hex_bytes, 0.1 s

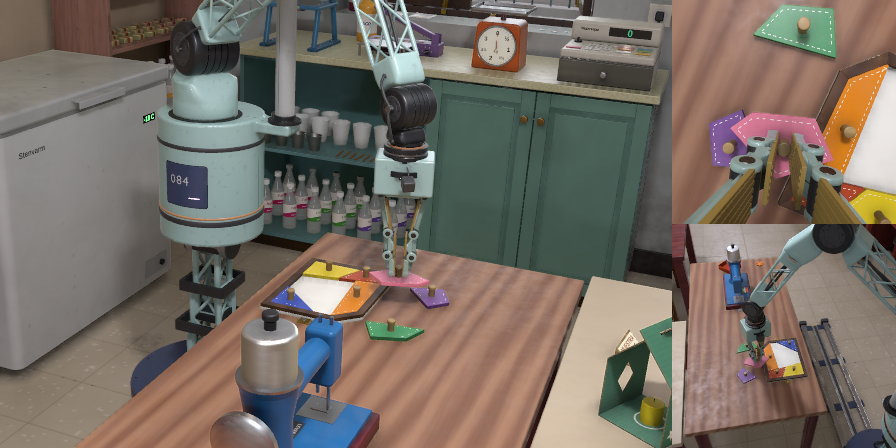R 163 764 1756, 1 100 0, -99 1 11, 14. Camera 851, 1 36 93, 100 -4 0

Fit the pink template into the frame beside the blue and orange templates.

8878E47F77F37EF9B5FFF
